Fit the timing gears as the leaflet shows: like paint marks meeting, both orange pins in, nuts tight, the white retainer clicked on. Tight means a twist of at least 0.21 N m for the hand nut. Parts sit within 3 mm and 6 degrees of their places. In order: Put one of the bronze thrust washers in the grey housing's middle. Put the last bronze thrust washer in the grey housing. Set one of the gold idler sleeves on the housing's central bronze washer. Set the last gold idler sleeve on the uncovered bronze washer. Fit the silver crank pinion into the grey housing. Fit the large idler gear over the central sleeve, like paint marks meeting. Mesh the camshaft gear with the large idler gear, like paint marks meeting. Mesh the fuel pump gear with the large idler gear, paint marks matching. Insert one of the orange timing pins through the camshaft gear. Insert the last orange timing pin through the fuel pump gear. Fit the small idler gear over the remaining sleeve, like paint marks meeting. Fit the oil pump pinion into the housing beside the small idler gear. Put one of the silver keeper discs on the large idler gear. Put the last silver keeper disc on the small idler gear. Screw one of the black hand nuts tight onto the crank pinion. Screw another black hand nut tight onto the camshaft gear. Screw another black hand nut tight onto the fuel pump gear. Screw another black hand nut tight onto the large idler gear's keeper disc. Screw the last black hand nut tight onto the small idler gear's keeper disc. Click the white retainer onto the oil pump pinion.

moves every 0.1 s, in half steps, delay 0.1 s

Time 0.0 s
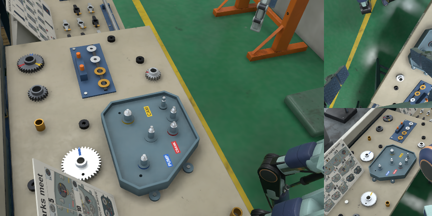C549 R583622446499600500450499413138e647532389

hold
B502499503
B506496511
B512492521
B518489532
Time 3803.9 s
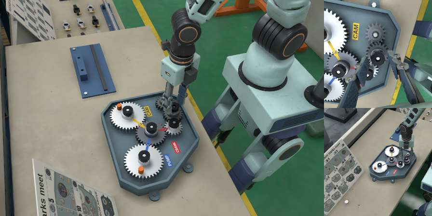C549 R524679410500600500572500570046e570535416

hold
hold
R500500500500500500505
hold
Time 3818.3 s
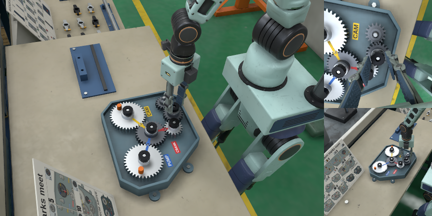C549 R524679410500600500572500570033e570535416

hold
hold
hold
hold
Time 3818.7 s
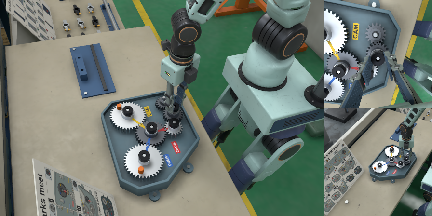C549 R524679410500600500572500570031e570535416

hold
hold
hold
R500500500500500500515
R500500500500500500509
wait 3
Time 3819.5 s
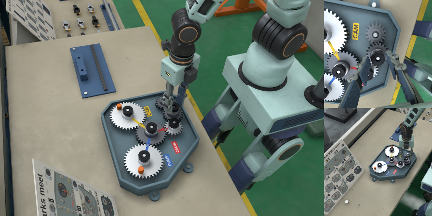C549 R524679410500600500572500570040e570535416

hold
hold
hold
R500500500500500500478
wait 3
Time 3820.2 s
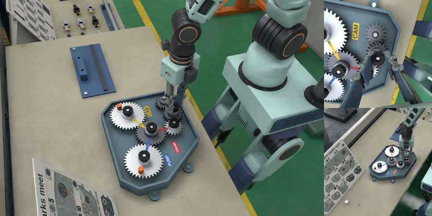C549 R524679410500600500572500570032e570535416

hold
hold
hold
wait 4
R500500500500500500515
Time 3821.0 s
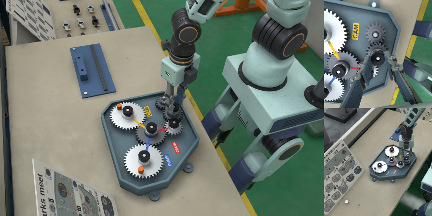C549 R524679410500600500572500570031e570535416

R500500500500500500509
hold
hold
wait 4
R500500500500500500478
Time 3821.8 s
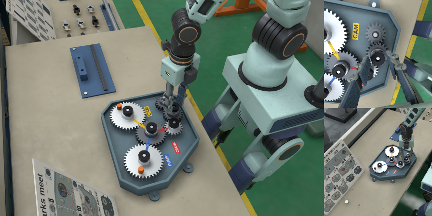C549 R524679410500600500572500570040e570535416

hold
hold
hold
hold
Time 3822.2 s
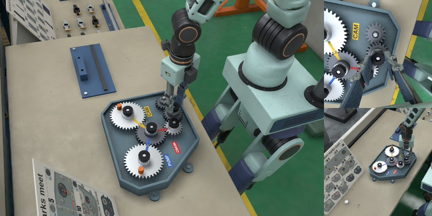C549 R524679410500600500572500570032e570535416

hold
hold
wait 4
R500500500500500500515
R500500500500500500509
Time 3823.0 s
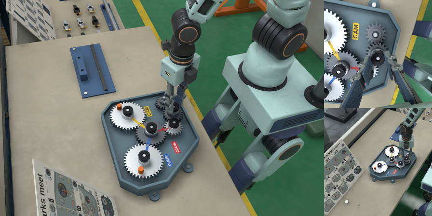C549 R524679410500600500572500570031e570535416

hold
hold
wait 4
R500500500500500500478
hold
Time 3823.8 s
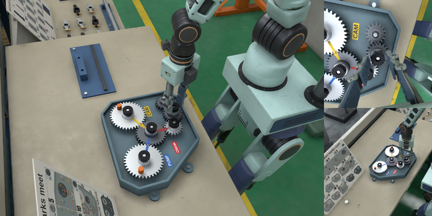C549 R524679410500600500572500570040e570535416

hold
hold
hold
hold
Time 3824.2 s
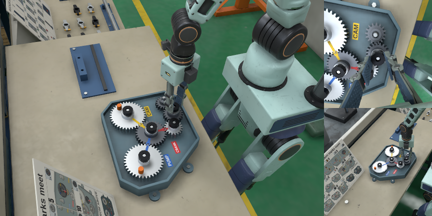C549 R524679410500600500572500570032e570535416

hold
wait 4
R500500500500500500515
R500500500500500500509
hold
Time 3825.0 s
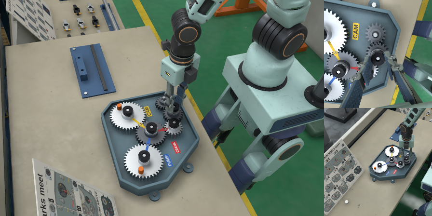C549 R524679410500600500572500570034e570535416

hold
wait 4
R500500500500500500478
hold
hold
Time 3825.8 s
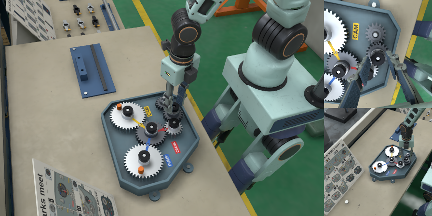C549 R524679410500600500572500570039e570535416

hold
hold
hold
hold
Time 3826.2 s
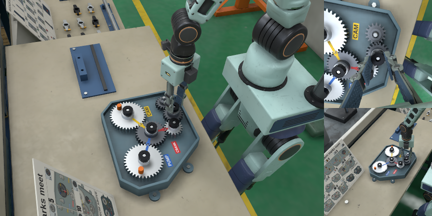C549 R524679410500600500572500570031e570535416

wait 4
R500500500500500500514
R500500500500500500509
hold
hold
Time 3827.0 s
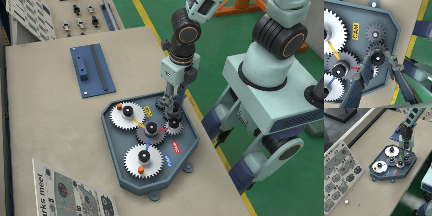C549 R524679410500600500572500570038e570535416

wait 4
R500500500500500500478
hold
hold
hold
